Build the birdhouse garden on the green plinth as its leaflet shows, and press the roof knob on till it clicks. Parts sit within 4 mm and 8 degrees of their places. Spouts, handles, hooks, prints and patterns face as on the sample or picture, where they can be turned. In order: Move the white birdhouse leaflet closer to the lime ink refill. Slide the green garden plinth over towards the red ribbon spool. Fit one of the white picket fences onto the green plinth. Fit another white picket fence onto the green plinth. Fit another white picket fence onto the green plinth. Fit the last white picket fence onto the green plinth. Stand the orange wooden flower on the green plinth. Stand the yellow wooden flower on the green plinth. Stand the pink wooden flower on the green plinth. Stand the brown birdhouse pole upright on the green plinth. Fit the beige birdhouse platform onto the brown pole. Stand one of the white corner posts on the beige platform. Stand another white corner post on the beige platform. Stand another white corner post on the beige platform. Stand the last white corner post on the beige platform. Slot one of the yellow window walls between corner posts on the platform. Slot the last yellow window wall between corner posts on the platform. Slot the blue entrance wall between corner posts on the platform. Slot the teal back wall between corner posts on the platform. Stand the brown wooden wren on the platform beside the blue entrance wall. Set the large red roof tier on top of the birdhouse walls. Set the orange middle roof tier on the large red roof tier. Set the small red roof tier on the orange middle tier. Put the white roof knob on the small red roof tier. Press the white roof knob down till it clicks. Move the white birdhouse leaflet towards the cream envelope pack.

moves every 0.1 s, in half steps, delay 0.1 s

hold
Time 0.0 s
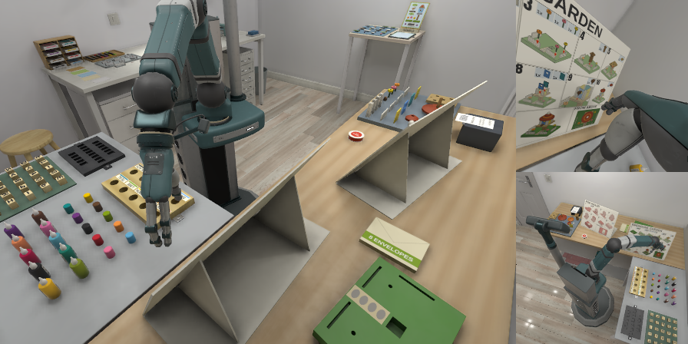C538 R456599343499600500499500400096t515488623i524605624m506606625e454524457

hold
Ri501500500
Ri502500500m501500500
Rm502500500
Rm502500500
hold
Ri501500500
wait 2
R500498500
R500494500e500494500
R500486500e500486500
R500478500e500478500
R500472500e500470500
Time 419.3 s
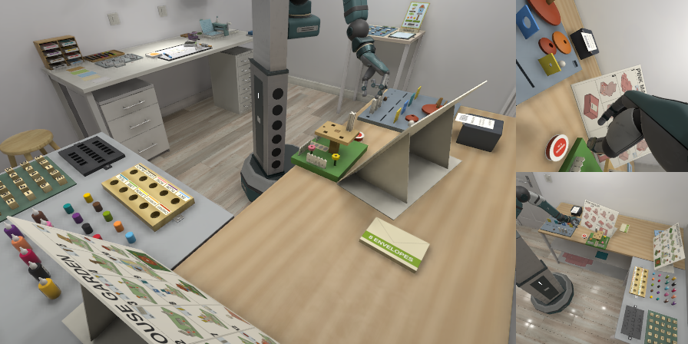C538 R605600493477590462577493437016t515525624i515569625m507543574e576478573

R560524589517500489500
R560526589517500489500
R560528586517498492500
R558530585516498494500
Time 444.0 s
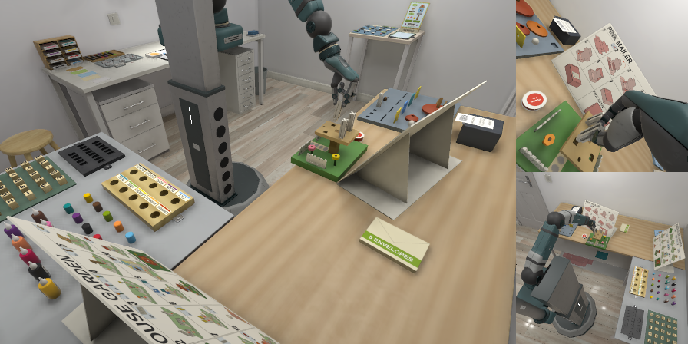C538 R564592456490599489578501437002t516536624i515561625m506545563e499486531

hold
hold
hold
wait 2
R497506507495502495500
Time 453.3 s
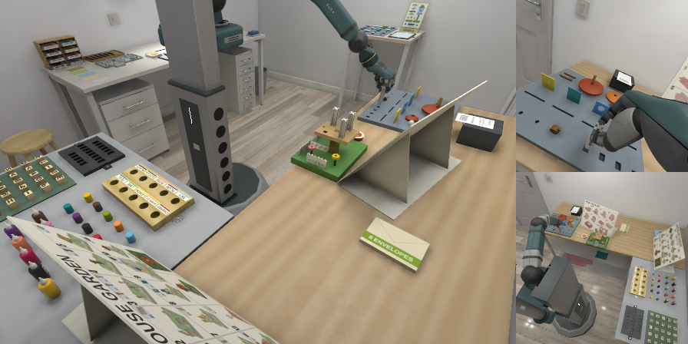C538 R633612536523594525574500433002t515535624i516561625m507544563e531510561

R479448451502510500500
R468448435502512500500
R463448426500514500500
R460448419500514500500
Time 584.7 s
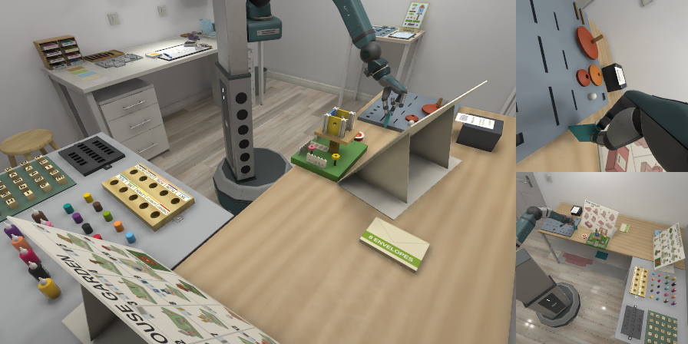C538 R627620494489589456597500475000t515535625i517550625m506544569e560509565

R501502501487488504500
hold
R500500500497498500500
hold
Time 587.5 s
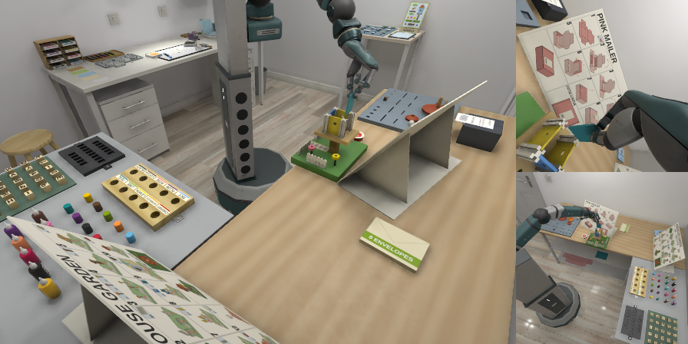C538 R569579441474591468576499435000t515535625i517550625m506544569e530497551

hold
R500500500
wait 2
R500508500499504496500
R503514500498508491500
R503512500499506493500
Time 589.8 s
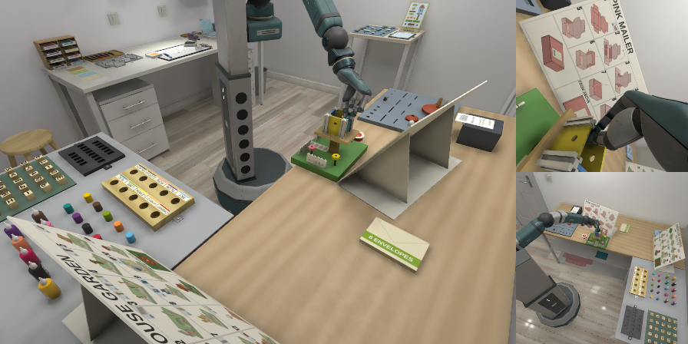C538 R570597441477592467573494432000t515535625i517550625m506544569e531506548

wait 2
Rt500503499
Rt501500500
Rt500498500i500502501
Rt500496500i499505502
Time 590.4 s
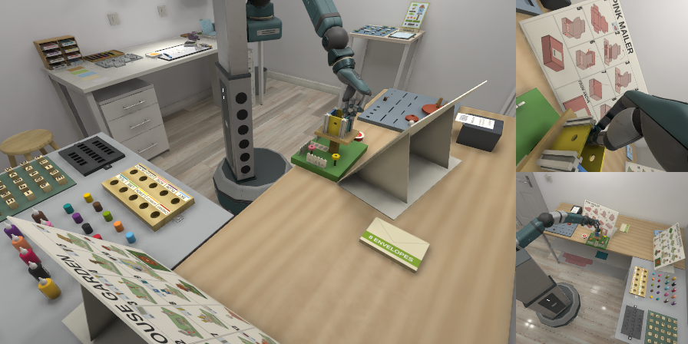C538 R570597441477592467573494432000t515534625i517550625m506544569e531506548

Rt500491499i498515501m500500501
Ri498516500m500500503
Rt500498500i499509500m500500502
Rt500504500i500502500m500500502
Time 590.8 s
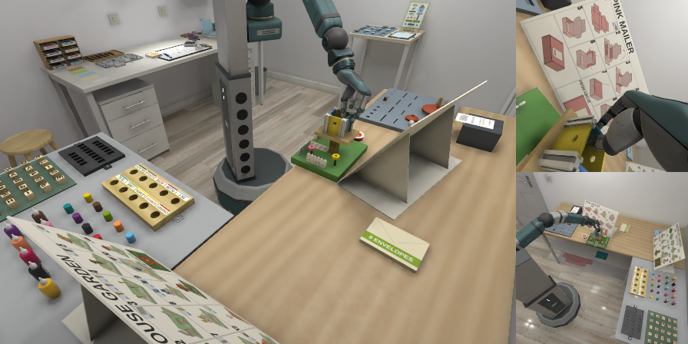C538 R570598441477592468573495432012t515526624i515563626m506544571e531506548

Rm500500502
hold
Rm500500502
hold
hold
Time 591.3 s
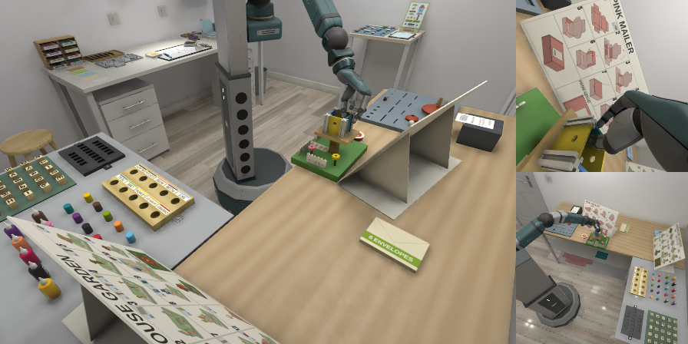C538 R570598441477592468573495432007t515531624i516563626m506544574e531506548

R500482500t500492500i499508499
R503466503
R513460518501500499500i500507500
R528468537504500496500
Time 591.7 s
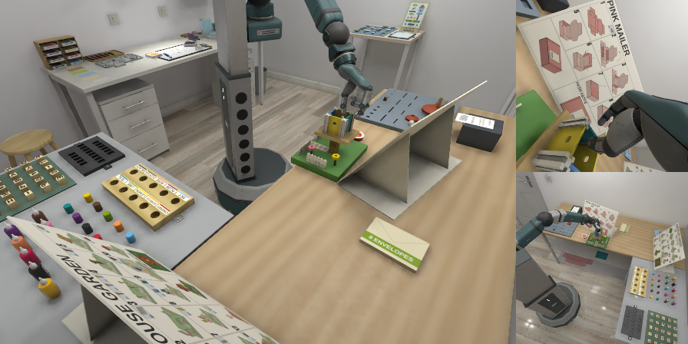C538 R571592443477592468573495432018t515524624i515570625m506544574e531502549

R544482557505500493500
R556496573506500492500
R563508583508500490500
R564512585509500489500
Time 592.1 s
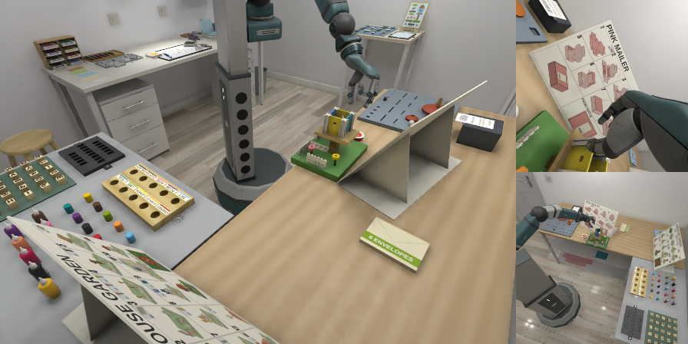C538 R582591457483594472573493432019t515523624i516571626m506544574e535493555

R563516586510500491500
R563518586510498491500
R563520586510498491500
R563520586510498491500
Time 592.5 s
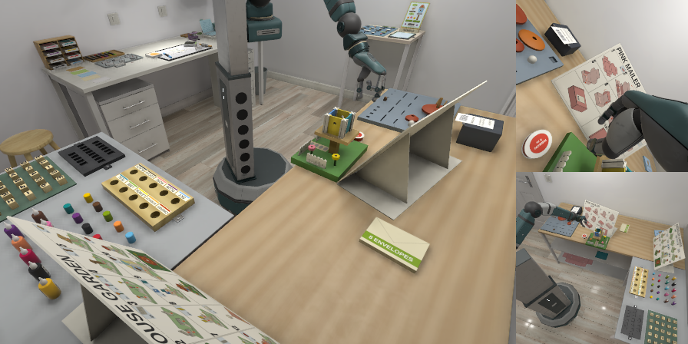C538 R595595475490597478573492432019t515523624i516571626m506544574e541488561

R563518586510498491500
R563520586510498491500
R563520586510498493500
R561522588510496493500
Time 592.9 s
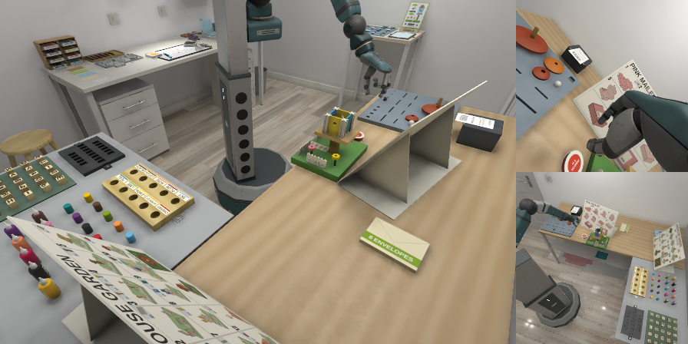C538 R608599494496599485574493433019t515523624i516571626m506544574e547486567

R561524588510496493500
R561526588510498493500
R563530586510498493500
R560532586510496493500
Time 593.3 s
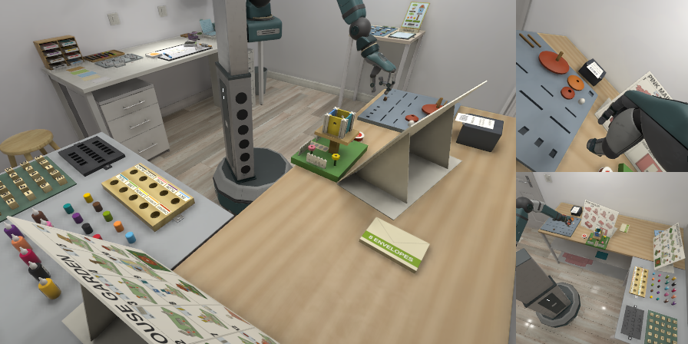C538 R621604512502600492575494434019t515523624i516571626m506544574e554487573

R560534586512496495500
R559536585512496495500
R557536586512496495500
R556538587512496495500
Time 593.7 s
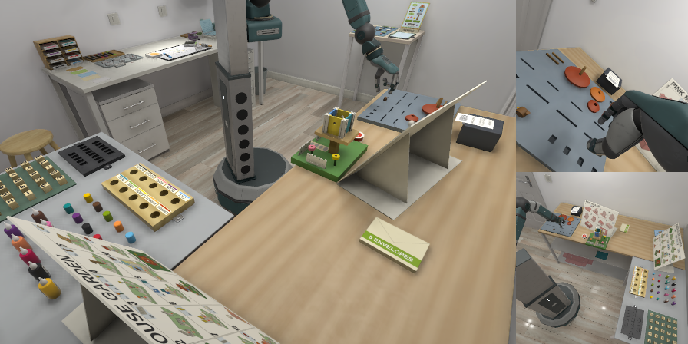C538 R633612530505600500576496436019t515523624i516571626m506544574e562491578

R556538587512496495500
R554538583510498496500
R548536573510498496500
R537534561509498498500
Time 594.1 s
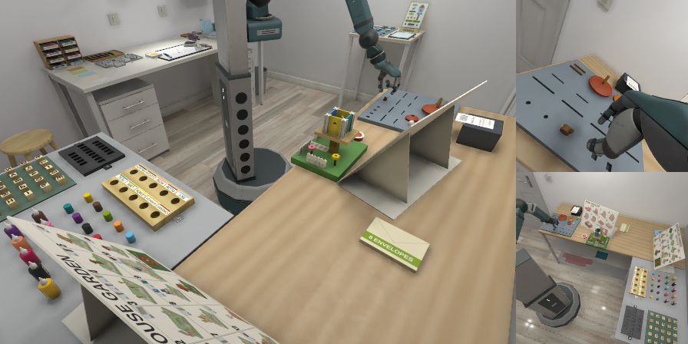C538 R644620547508599508578499437019t515523624i516571626m506544574e570497584

R525530542
R513524523
R505516512501500499500
R504508504
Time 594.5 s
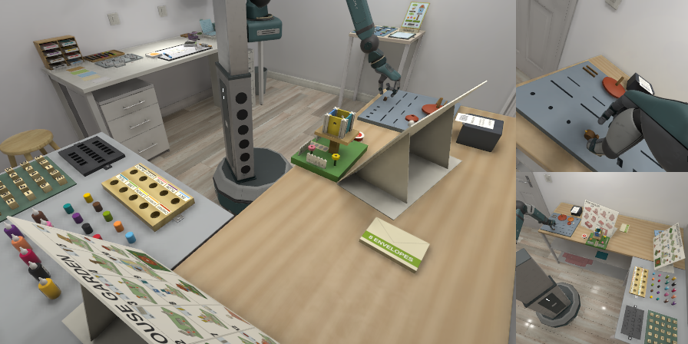C538 R647625553509599511578500438019t515523624i516571626m506544574e573501586

hold
hold
hold
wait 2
R499512501501502499500
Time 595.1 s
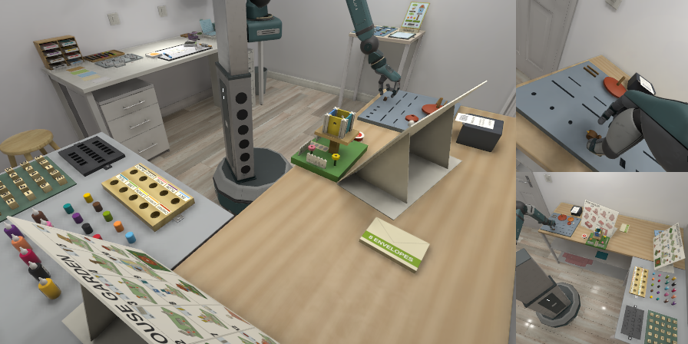C538 R647626553509599511578500438019t515523624i516571626m506544574e573502586

R499522501501504499500
R497524500
R500518500
R500512500
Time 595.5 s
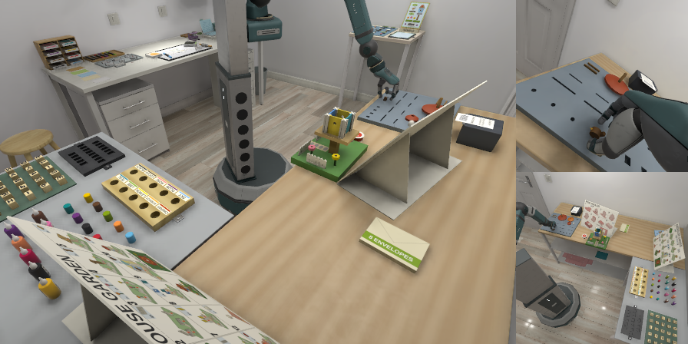C538 R647630553509599512577500436019t515523624i516571626m506544574e574505586

hold
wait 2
Rt500506500i499494500
hold
Rt500506500i500493500
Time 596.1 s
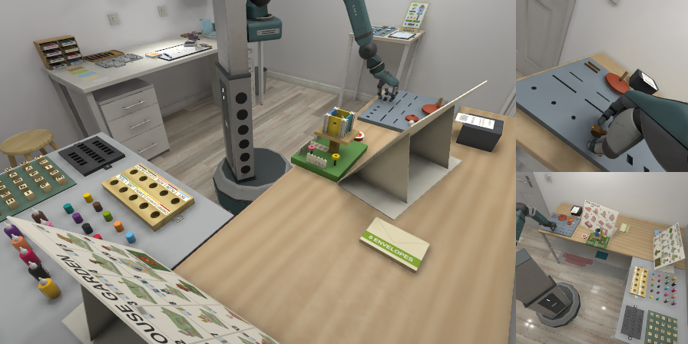C538 R647631553510599512577500436016t515525624i515568626m506544574e574506586

Rt500505500i501493500
Rt500504500i501493500
Rt500504500i501493500
Rt500505500i501493500
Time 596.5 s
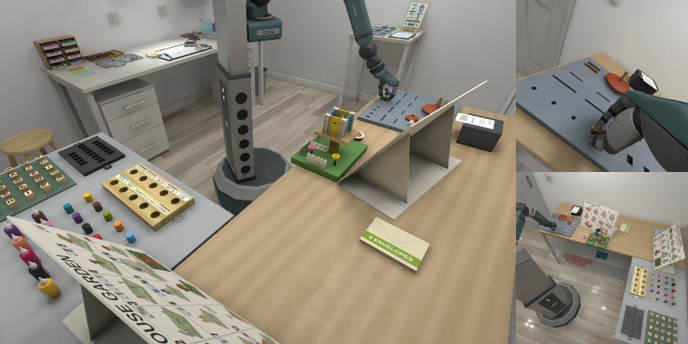C538 R647631553510599512577500436005t515532624i516560626m506544574e574506586

Rt500505500i501493500
Rt500501500i500496499
R500500500500500500500t500504498i500494497m500500498
Rm500500497
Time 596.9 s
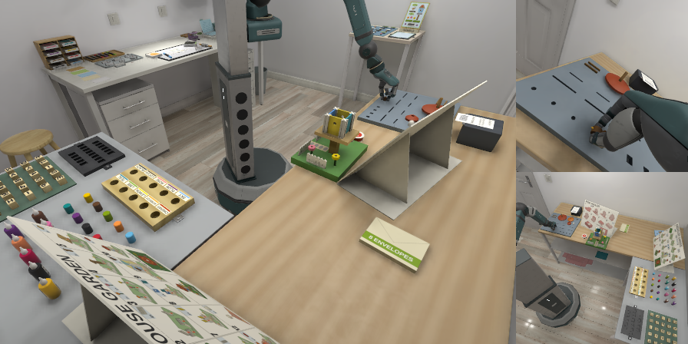C538 R647630553510599512577500436003t515533625i516556627m506544574e574506586

Ri501496498m500500497
Rm500500497
hold
hold
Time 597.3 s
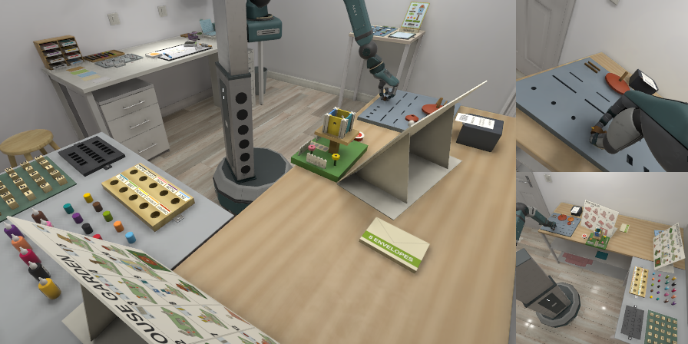C538 R647631553510599512577500436002t515533624i516556626m506544570e574506586

R501500501497494503500
R501500501491486505500
R503500503485478508500
R501500504483472511500
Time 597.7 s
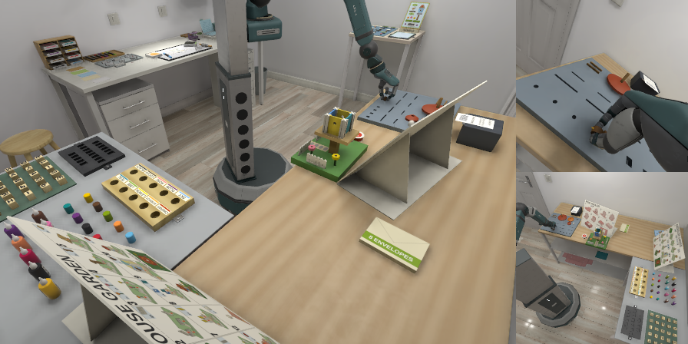C538 R647631553506599508581499442002t515533624i516556626m506544570e575506586

R501500504481470512500
R501498504481470512500
R501500504481470509500
R501500504480470508500
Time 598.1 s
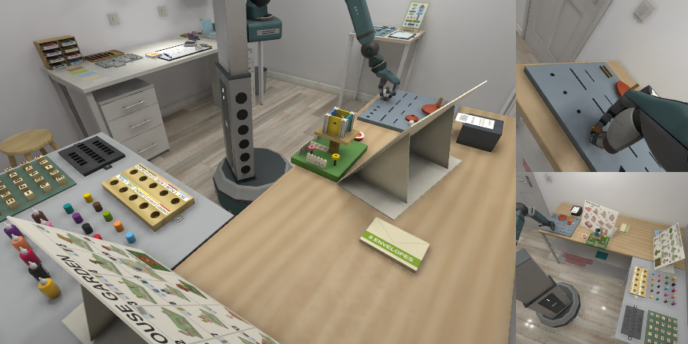C538 R647631554498600495592500461002t515533624i516556626m506544570e575506587

R501500504478468506500
R501500504477470505500
R498500504477470505500
R498502504476470503500
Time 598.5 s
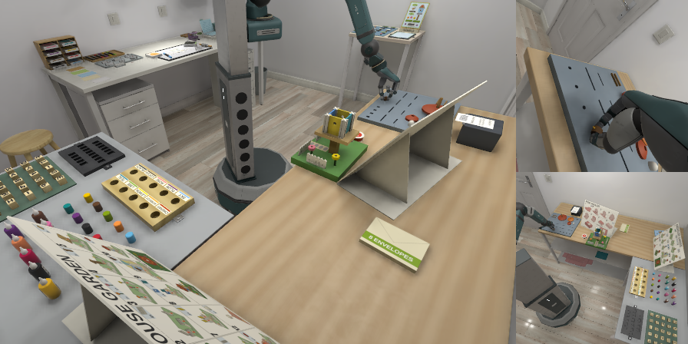C538 R647631554497598478598499483002t515533624i516556626m506544570e576505588

R500502506474472502500
R497502506476472500500
R497502506475472499500
R498502504473474497500
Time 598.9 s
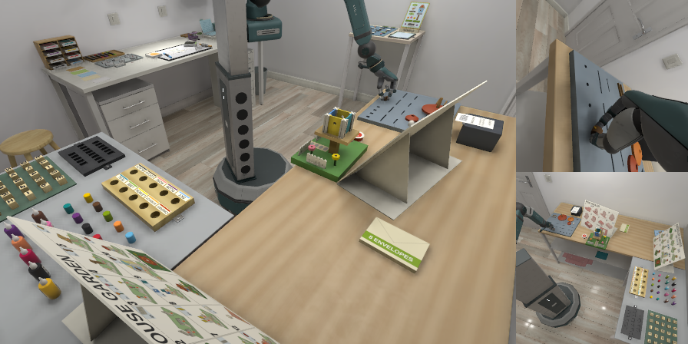C538 R647631554502592460600499504002t515533624i516556625m506544570e576505590

R497502503472474496500t501504499m500500499
R496504504471476494500
R496504504471478494500
R496504504471480492500
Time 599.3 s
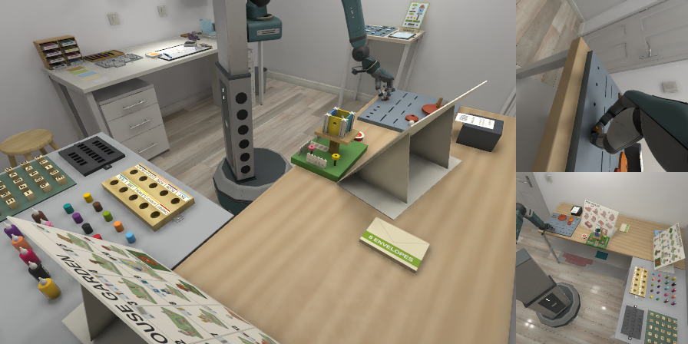C538 R647631554514581443597499523002t515533624i516556625m506544569e577507590

R496504504471482492500
R496504504472484493500
R497504503478488493500
R499502501485492495500
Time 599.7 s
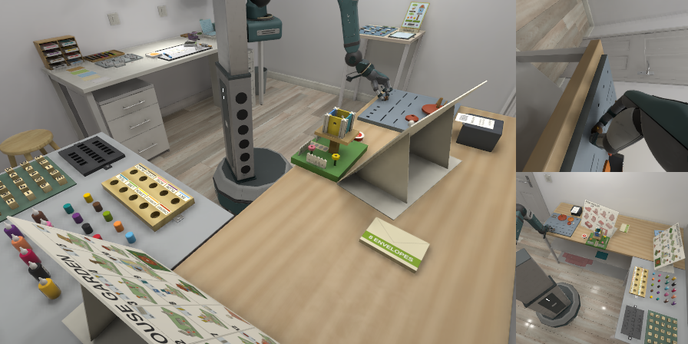C538 R647631555526567431594500535002t515533624i516556625m506544569e578511591

hold
R500500500497498500500
hold
hold
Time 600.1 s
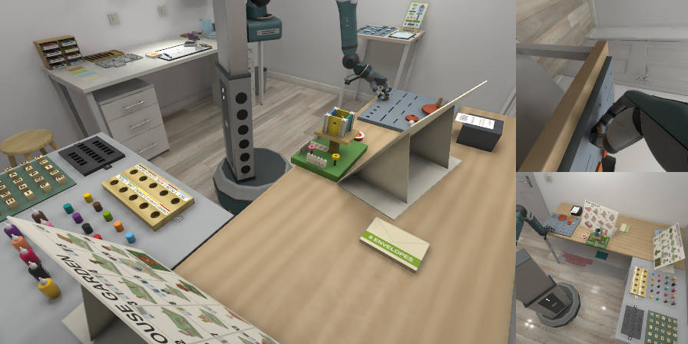C538 R647631555529563428592500538002t515533624i516556625m506544569e579511591

hold
Rt500502500i500498500
Rt500499500i500499500
Rt500498500i500502500
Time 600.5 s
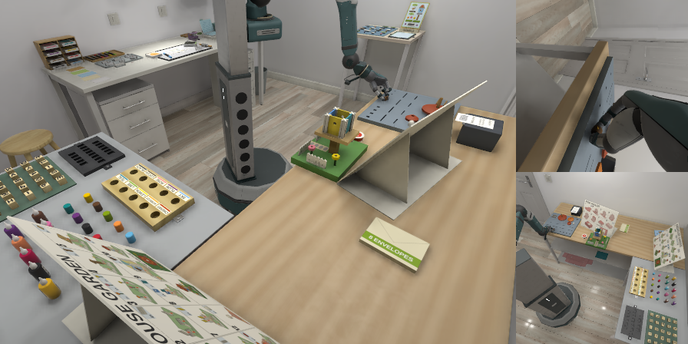C538 R647631555529563428592500538003t515533624i516557626m506544569e579511591

Rt500496500i500504500
Rt500490500i499514500m500500502
Ri499513500
Rt500495500m500499503
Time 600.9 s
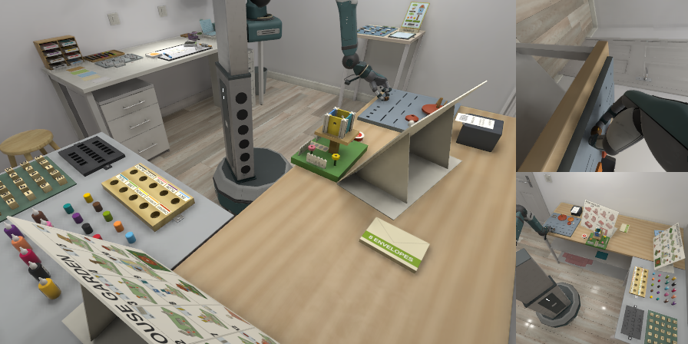C538 R647631555529563428592500538013t515526624i516565626m506544570e579511591

Rm500499503
Rm500500502
Rm500500502
Rm500501502
Ri500499500
hold
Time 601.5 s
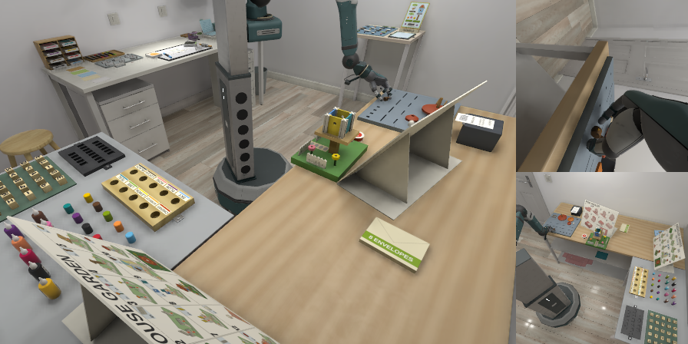C538 R647631555529563428592500538019t515523624i515571626m506544574e579511591

hold
R500482500
R500464500504502499500
R499460499514510495500
R500468497524516491500
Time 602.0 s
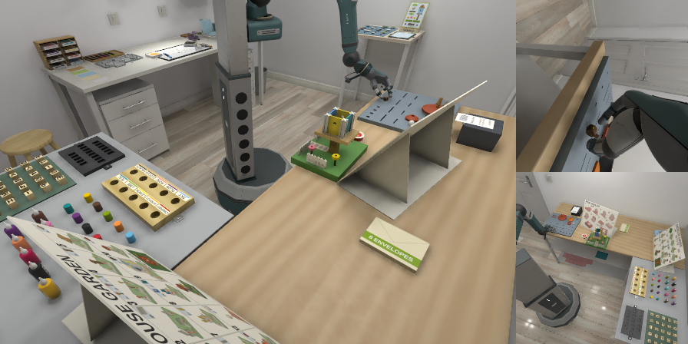C538 R647626555529564429593499537019t515523624i515570626m506544574e577506591

R500480497529520490500
R500486497530520491500
R500490497532522490500
R500490497530522489500
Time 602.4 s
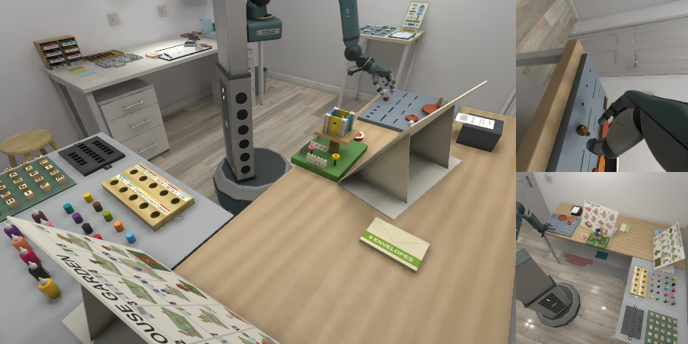C538 R647623555524576440597486521019t515523624i515570626m506544574e576502591

R500494497530522489500
R501494499530522489500
R501494499530522489500
R500494497529522490500
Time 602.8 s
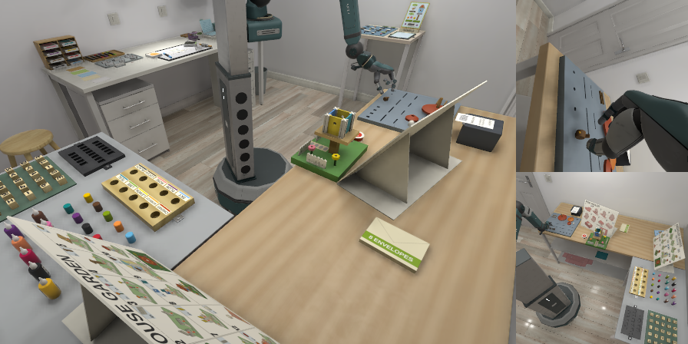C538 R647622555522586455597475500019t515523624i515570626m506544574e575500590

R500494497529522490500
R500494497530524489500
R499496499530524489500
R499496499529524490500
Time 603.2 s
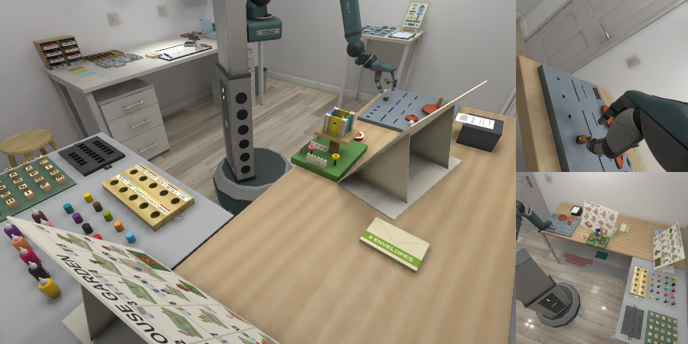C538 R647621555523593471593470478019t515523624i515570626m506544574e574499589

R500496497529522490500
R500498497529524490500
R500498497529524490500
R500498497527524488500
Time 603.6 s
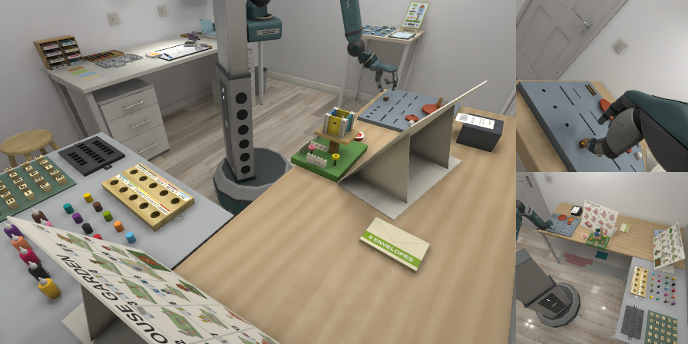C538 R647620555527596487585470456019t515523624i515570626m506544574e573499588

R499500496527524488500
R496502496529524490500
R497502494529524490500
R497502494527526488500
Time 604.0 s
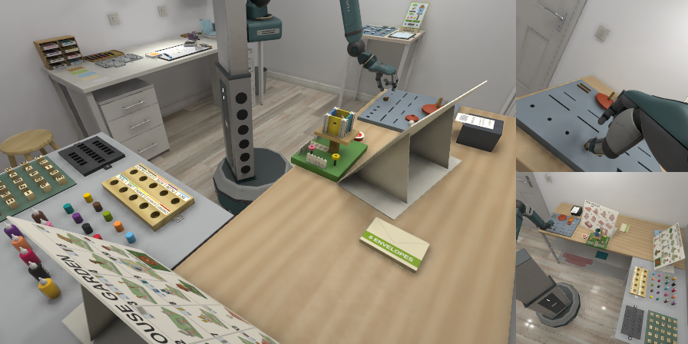C538 R647620555533594502573476436019t515523624i515570626m506544574e572499587

R497504494527526488500
R496504496527524488500
R497506494527524488500
R497506494527524488500
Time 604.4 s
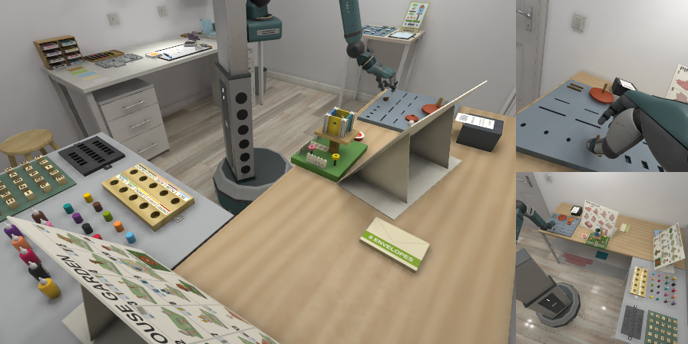C538 R647621554543589514558485420019t515523624i515570626m506544574e572500586

R496508493526524490500
R496510493523522490500
R495512494517518492500
R496514496512512495500
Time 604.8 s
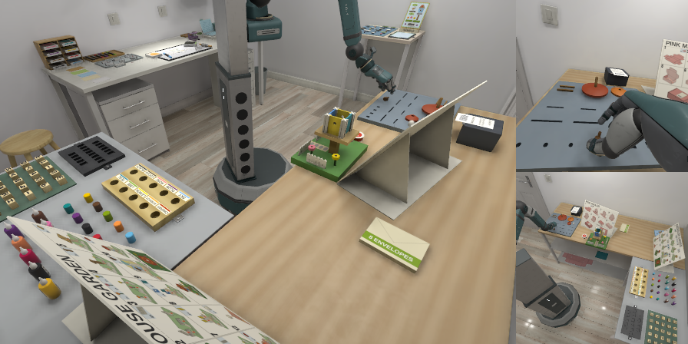C538 R647622554552583521542497409019t515523624i515570626m506544574e573502585

R497512497506506497500
R499506499503504497500
R500502500501502499500
hold
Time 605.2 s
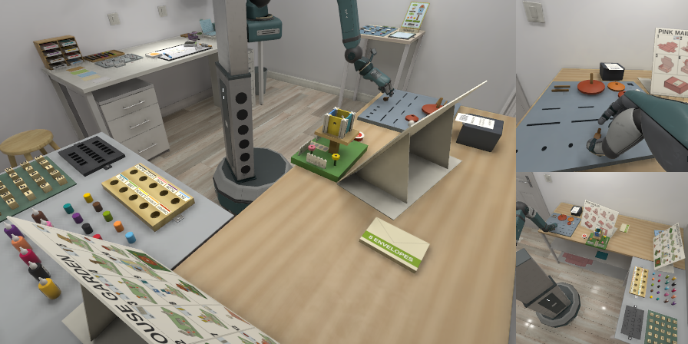C538 R646624553555580522538500407019t515523624i515570626m506544574e573504584

R500500500
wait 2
R500514497
R500528494
R502534496
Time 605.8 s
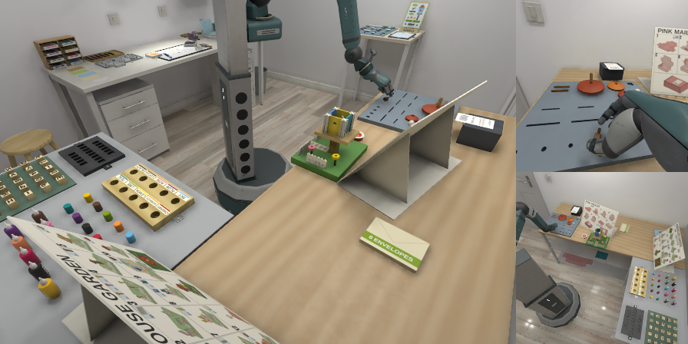C538 R646626553555580522538500407019t515523624i515570626m506544574e573506584

R501526499
R500514500
hold
hold
